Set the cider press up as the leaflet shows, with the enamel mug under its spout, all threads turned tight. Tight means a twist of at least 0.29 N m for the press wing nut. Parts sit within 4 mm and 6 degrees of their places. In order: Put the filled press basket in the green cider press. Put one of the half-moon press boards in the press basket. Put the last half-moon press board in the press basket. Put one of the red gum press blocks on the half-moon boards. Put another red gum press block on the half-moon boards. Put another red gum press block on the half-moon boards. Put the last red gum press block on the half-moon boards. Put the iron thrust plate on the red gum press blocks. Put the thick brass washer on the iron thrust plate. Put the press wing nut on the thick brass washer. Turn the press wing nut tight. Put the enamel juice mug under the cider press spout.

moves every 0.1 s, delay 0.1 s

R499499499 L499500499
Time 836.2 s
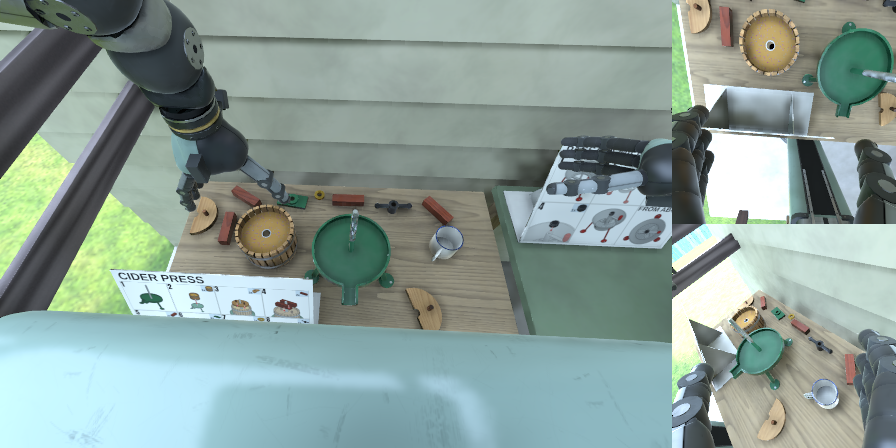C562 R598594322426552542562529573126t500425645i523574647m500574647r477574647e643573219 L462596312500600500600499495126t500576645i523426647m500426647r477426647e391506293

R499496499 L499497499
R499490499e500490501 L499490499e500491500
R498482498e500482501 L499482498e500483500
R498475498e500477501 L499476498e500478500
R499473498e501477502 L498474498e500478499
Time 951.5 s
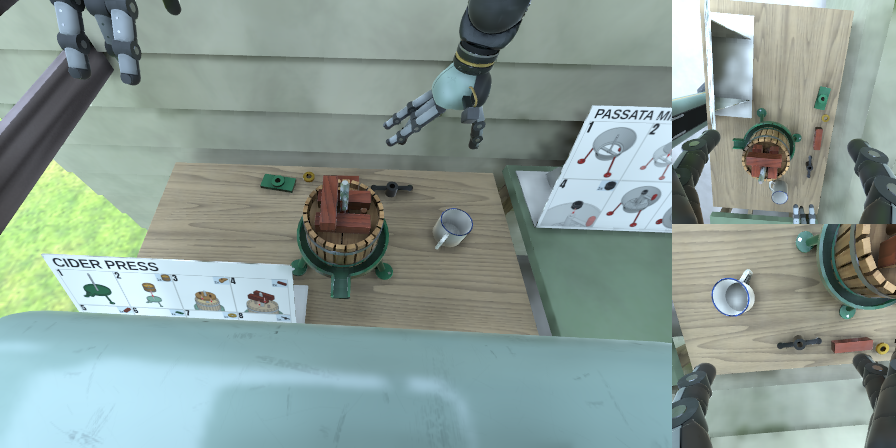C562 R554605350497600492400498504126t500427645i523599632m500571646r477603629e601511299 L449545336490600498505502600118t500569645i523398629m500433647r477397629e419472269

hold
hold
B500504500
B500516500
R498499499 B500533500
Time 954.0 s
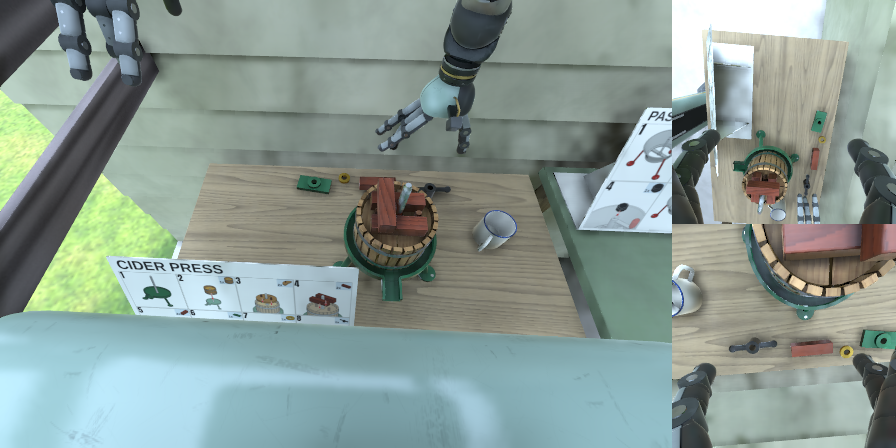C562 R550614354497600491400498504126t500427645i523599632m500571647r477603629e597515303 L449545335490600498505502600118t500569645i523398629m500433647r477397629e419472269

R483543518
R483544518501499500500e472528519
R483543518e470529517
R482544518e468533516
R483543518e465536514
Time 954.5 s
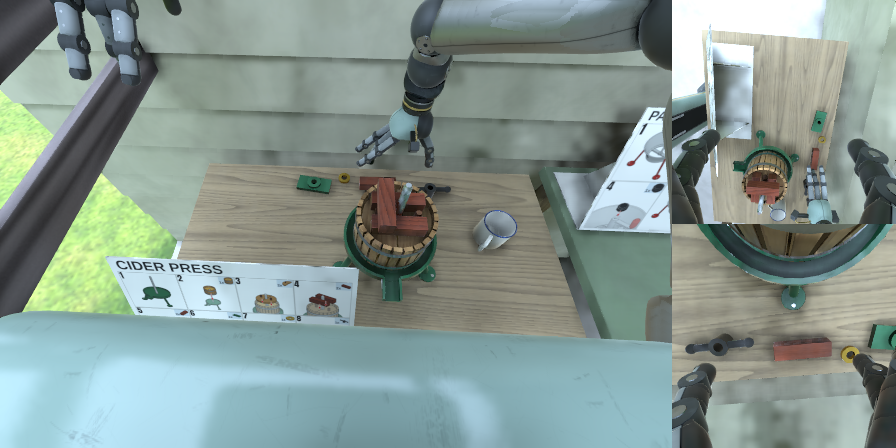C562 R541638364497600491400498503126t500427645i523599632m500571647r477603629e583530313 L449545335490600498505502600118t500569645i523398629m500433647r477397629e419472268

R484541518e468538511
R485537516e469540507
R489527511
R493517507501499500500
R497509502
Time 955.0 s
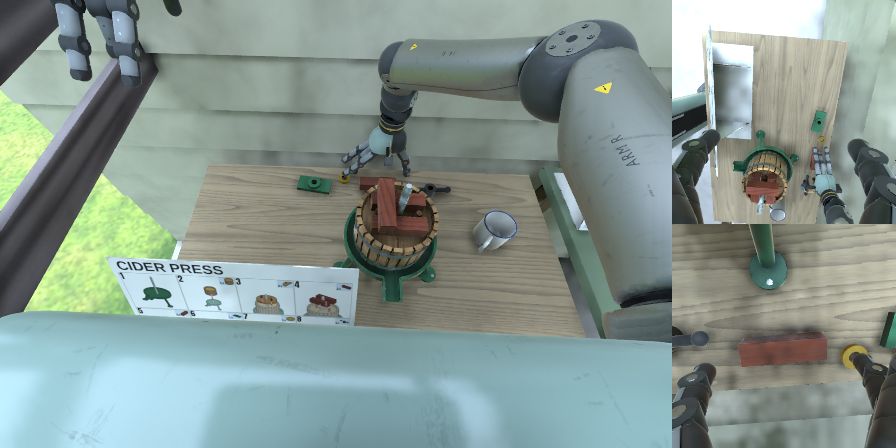C562 R533657372497600491400498503126t500427645i523599632m500571647r477603629e567549318 L449545335490600498505502600118t500569645i523398629m500433647r477397629e419472268

hold
R501499499
hold
R501500499
R502506498
R503512498
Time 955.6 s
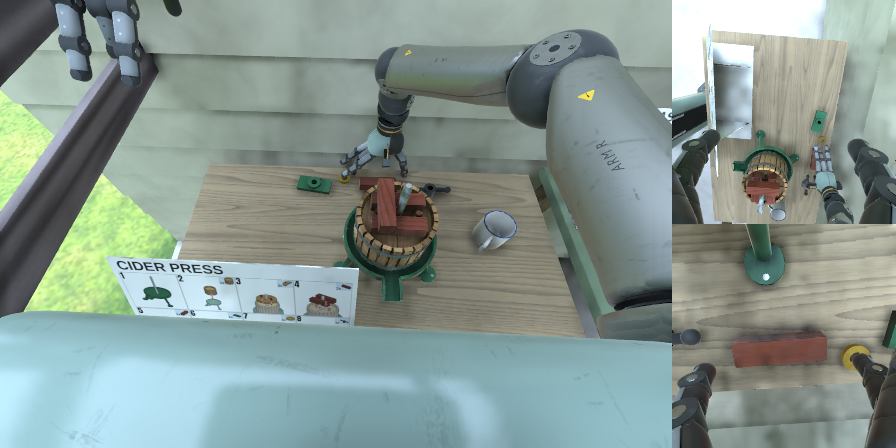C562 R533659373497600492400498502126t500427645i523599632m500571647r477603629e565551318 L449545335490600498505502600118t500569645i523398629m500433647r477397629e419472268

R503515499e494519500
R502515499500500501500
R501514498
R501510499
R500505499
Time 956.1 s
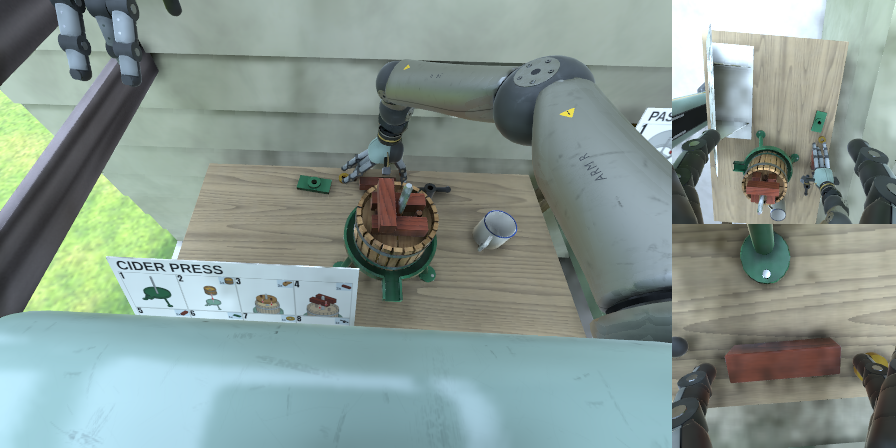C562 R533667373496600491400497502126t500427645i523599632m500571647r477603629e564558318 L449545335490600498505502600118t500569645i523398629m500433647r477397629e419472268

hold
R501499498
hold
hold
Rt500502500i500503497m500498500
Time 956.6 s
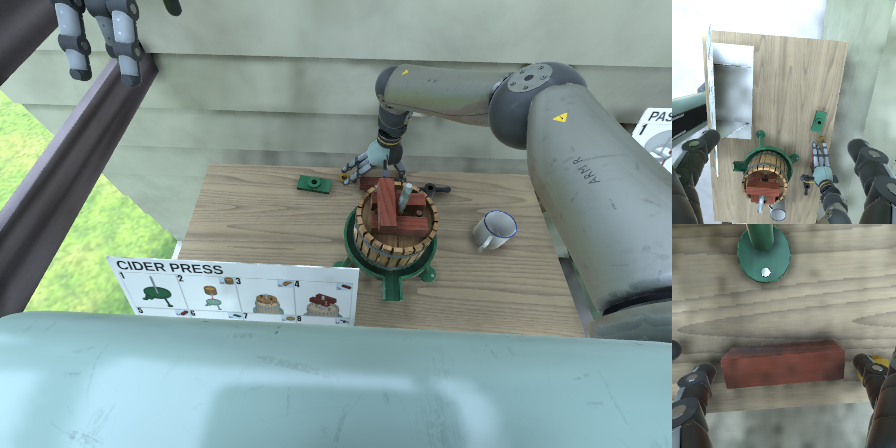C562 R533668373497600491400497502126t500427645i523599632m500571647r477603629e563560318 L449545335490600498505502600118t500569645i523398629m500433647r477397629e419472268

Rt500505500m500494500
Rt500508500m500492500
Rt500510500m500490500
Rt500510500m500495500
Rm500495500
Rt500498500m500495501r500499501
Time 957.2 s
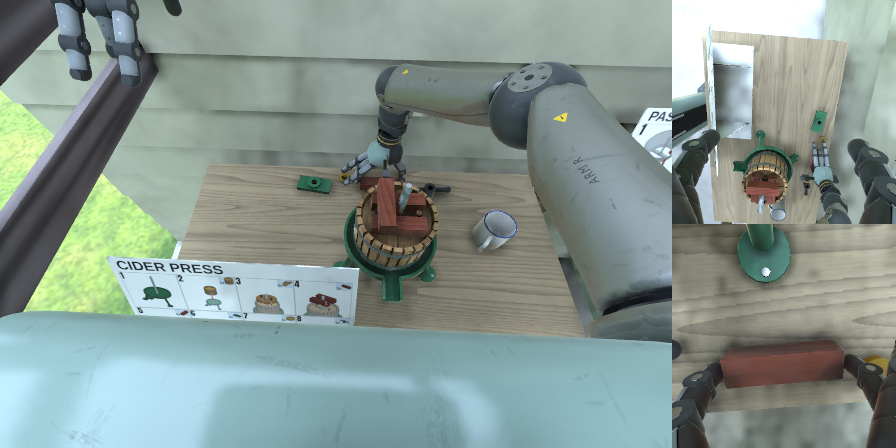C562 R533668373497600491400497502106t500437646i523599633m500561647r477603629e563560318 L449545335490600498505502600118t500569645i523398629m500433647r477397629e419472268

Rt500503502i500501499m500483502r500495504
Rt500511503i500498502m500473502r500494505
Rt500515503i500495504m500474501r500494505
Rt500520501i500495504m500474499r500494505
Ri500495504r500494505
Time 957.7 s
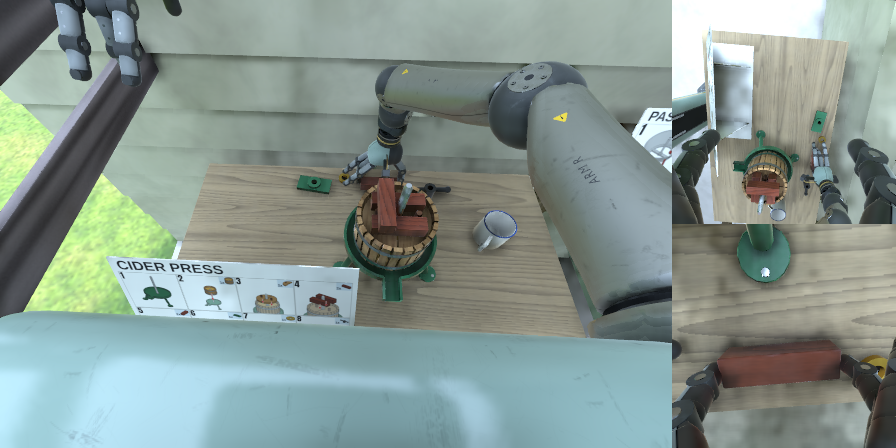C562 R533668373497600491400497502103t500436646i523596635m500556648r477598633e563559318 L449545335490600498505502600118t500569645i523398629m500433647r477397629e419472268

Ri500496503m500474499r500493505
Ri500497502m500473499r500493504
Rt500516502i500498502r500496503
R500498499t500515502m500475500r500495503
R500489499t500514502m500477500r500495503
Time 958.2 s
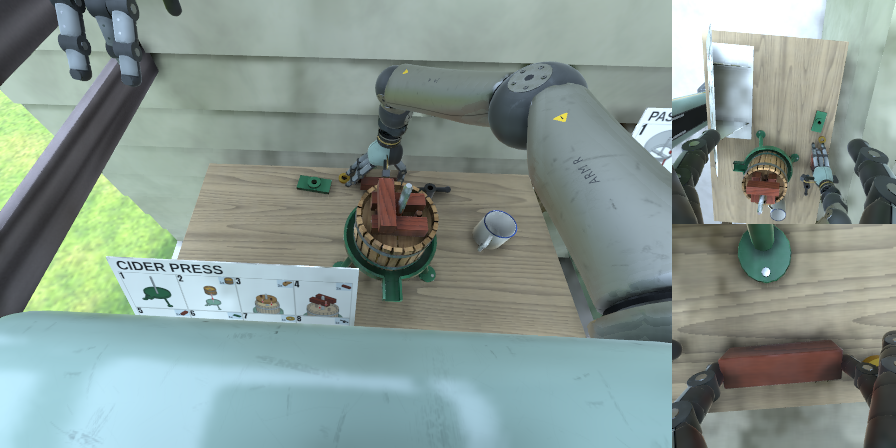C562 R533668373497600491400497502102t500437645i523590639m500557647r477589640e563560318 L449545335490600498505502600118t500569645i523398629m500433647r477397629e419472268

R501478498500499500500t500513502m500479500r500498501
R506466495500496500500t500512502r500498501
R509457492500492500500m500481501r500498501
R516453489500488500500t500512502i500501499
R521454486500483500500t500513502r500498501
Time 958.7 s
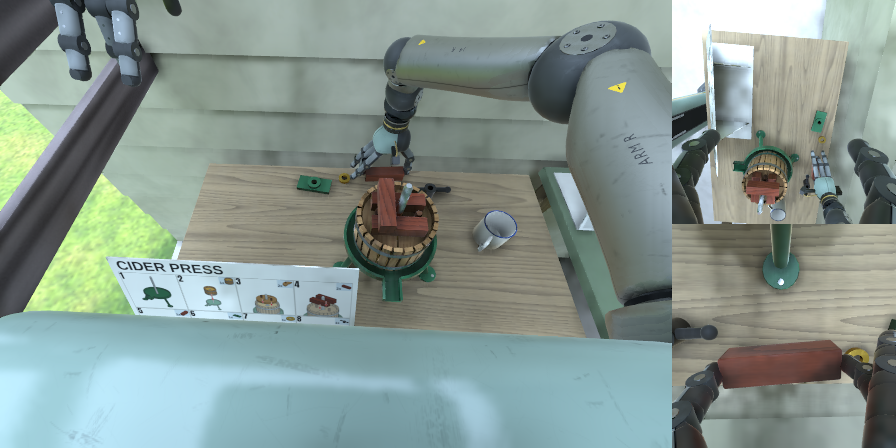C562 R536652371498600492400497494103t500437645i523588641m500557647r477584643e570549318 L449545335490600498505502600118t500569645i523398629m500433647r477397629e419472268

R523457485499481500500t500517502m500476500
R524457485499481500500t500519502m500474500r500498501e520464490
R524457485500481500500m500473500e519463488
R523457485500482500500
R523457485499482500500
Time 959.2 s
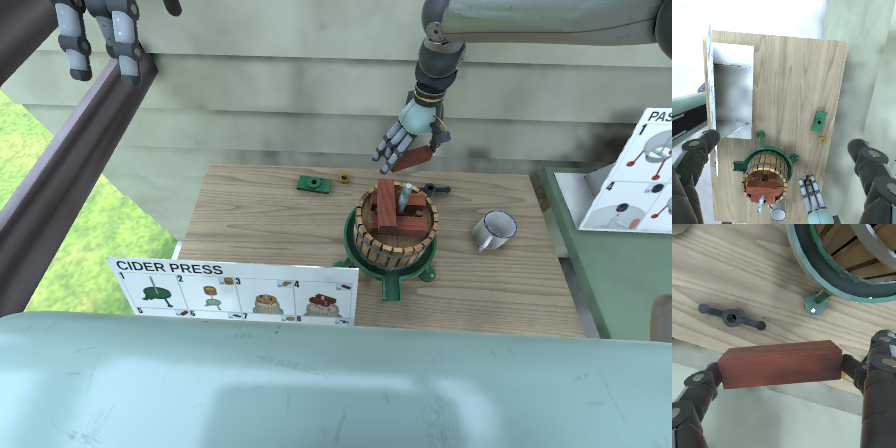C562 R549629364501600491409497459102t500437645i523584643m500557647r477582644e585529312 L449545335490600498505502600118t500569645i523398629m500433647r477397629e419472268

R523458485499481499500
R522459484500481499500
R521461482500482500500
R519467477500481500500
R517476470499481499500e517479477
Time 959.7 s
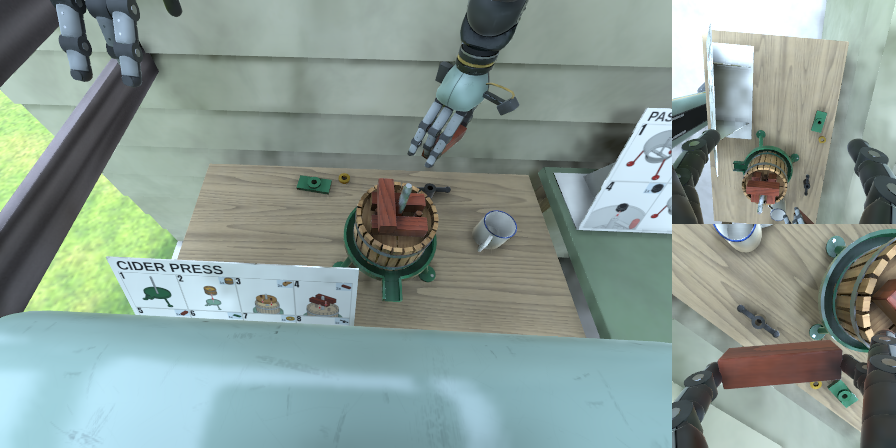C562 R561607355503600492428497430102t500437645i523584643m500557647r477581644e596512302 L449545335490600498505502600118t500569645i523398629m500433647r477397629e419472268

R513485462499482499500e520483476
R507493456499482500500e523489477
R498497457500481500500
R488499459500481500500
R475499464499482500500
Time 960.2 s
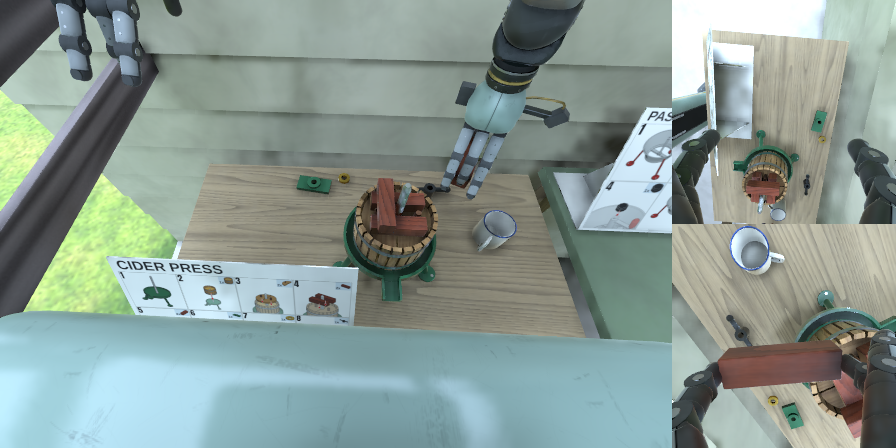C562 R564602334506600494458497409102t500437645i523584643m500557647r477581644e608504289 L449545335490600498505502600118t500569645i523398629m500433647r477397629e418472269

R466499469499482500500
R462499472500482499500e481491507
R463499475500484500500e478491508
R472499481499488500500
R482499487499492500500
